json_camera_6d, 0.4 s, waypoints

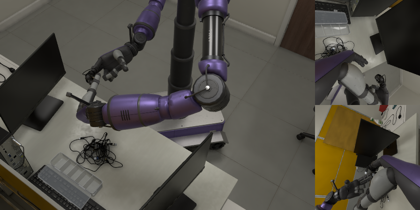R -260 -162 1723, 0 63 -78, -95 25 20, 168, tips 26 -19 216, 42 186 217, 11 183 219, -17 71 115, -37 68 105. L -329 -63 1637, -1 -66 75, 44 -68 -59, 168, tips 26 19 216, 42 -183 218, 11 -183 220, -18 -70 116, -37 -68 105. Camera 2286, 2 -63 -78
{"right": {"position": [-0.260, -0.162, 1.723], "rotation": [-0.326, -0.734, -0.596, -0.945, 0.254, 0.204], "gripper": 0.168, "thumb": [0.026, -0.019, 0.216], "index": [0.042, 0.186, 0.217], "middle": [0.011, 0.183, 0.219], "ring": [-0.017, 0.071, 0.115], "little": [-0.037, 0.068, 0.105]}, "left": {"position": [-0.329, -0.063, 1.637], "rotation": [-0.898, -0.327, -0.294, 0.440, -0.679, -0.588], "gripper": 0.168, "thumb": [0.026, 0.019, 0.216], "index": [0.042, -0.183, 0.218], "middle": [0.011, -0.183, 0.220], "ring": [-0.018, -0.070, 0.116], "little": [-0.037, -0.068, 0.105]}}

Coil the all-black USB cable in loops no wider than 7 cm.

{"right": {"position": [-0.260, -0.163, 1.723], "rotation": [-0.325, -0.734, -0.596, -0.946, 0.254, 0.203], "gripper": 0.168, "thumb": [0.026, -0.019, 0.216], "index": [0.043, 0.191, 0.214], "middle": [0.011, 0.184, 0.219], "ring": [-0.018, 0.070, 0.115], "little": [-0.037, 0.069, 0.104]}, "left": {"position": [-0.339, -0.080, 1.665], "rotation": [-0.960, -0.213, -0.181, 0.279, -0.760, -0.587], "gripper": 0.142, "thumb": [0.026, 0.000, 0.218], "index": [0.042, -0.164, 0.220], "middle": [0.011, -0.169, 0.220], "ring": [-0.018, -0.070, 0.116], "little": [-0.037, -0.069, 0.105]}}
